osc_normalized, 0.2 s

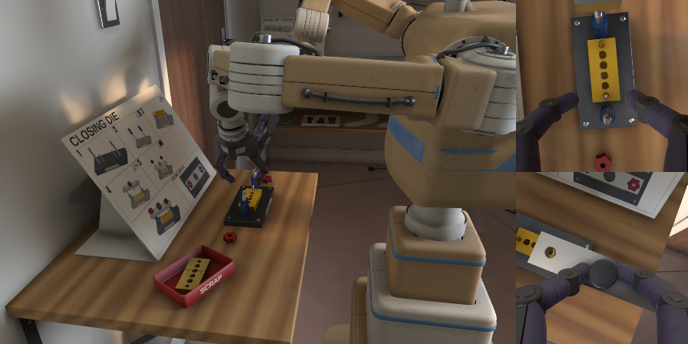R 430 -128 917, 47 18 -87, 35 -94 0, 20, tips 0 -18 145, 0 19 146. L 434 28 878, 1 -40 -92, -100 4 -2, 45, tips 0 31 146, 0 -31 146. Base. Camera 211 862 1301, 20 -88 -43, -98 -20 -4

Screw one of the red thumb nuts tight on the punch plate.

[-0.003, 0.287, 0.000, 0.000, 0.000, 0.000, 0.91, 0.000, 0.000, 0.000, 0.000, 0.000, 0.000, 0.023, 0.261, 0.029, 0.216, -0.030, -0.106, 0.29, 0.000, 0.000, 0.000, 0.000, 0.000, 0.000, 0.000, 0.000, 0.000]
